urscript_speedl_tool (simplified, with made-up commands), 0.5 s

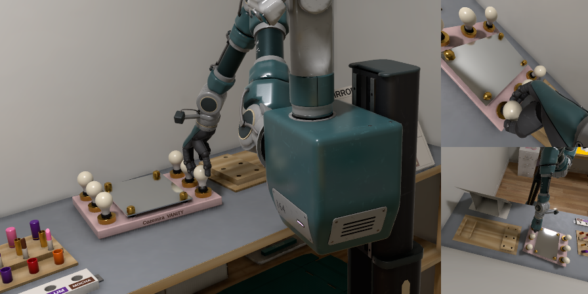R -94 579 1494, 16 97 -19, -64 25 73, 39, tips 15 18 125, 24 72 126, 6 74 126, -10 43 56, -22 42 51. Base. Camera 677, -2 32 95, 100 7 0

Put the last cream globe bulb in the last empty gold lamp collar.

speedl(in_tool([-0.002, -0.001, 0.000, -0.13, -0.10, -0.48]), a=5)
rq_move(99)
set_thumb([-0.001, -0.023, 0.001])
set_index([0.000, 0.023, 0.000])
set_middle([0.000, 0.019, 0.000])
set_ring([0.000, -0.003, 0.009])
set_little([0.001, -0.002, 0.005])
set_base([0.000, 0.000, 0.000])
